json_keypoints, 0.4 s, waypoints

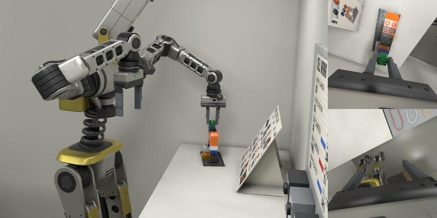R 270 -240 370, 0 0 -100, 0 -100 0, 110. L 308 503 169, -1 0 -100, -92 -40 1, 30. Base. Camera 958 -1530 687, -39 89 -21, 91 41 1
{"right": {"points": [269.8, -240.0, 489.7, 269.8, -174.9, 369.8, 269.8, -304.9, 369.7]}, "left": {"points": [309.6, 502.8, 288.6, 285.4, 493.2, 168.8, 331.3, 513.4, 168.4]}, "base": [0.0, 0.0, 0.000]}

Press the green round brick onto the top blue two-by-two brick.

{"right": {"points": [270.0, -239.6, 489.6, 270.1, -174.6, 369.6, 270.0, -304.6, 369.6]}, "left": {"points": [308.7, 503.3, 279.9, 289.4, 495.7, 160.0, 325.5, 511.6, 159.7]}}
